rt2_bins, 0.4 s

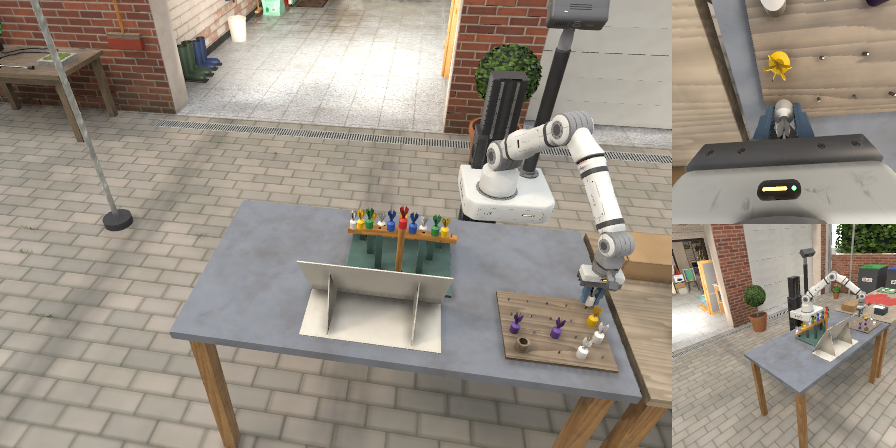R 652 189 54, 0 0 -100, -4 -100 0, 25. Base. Camera 1704 -461 1126, -78 -10 -62, -12 99 -1

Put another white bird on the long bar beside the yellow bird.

0 118 103 192 128 128 128 215 128 128 128
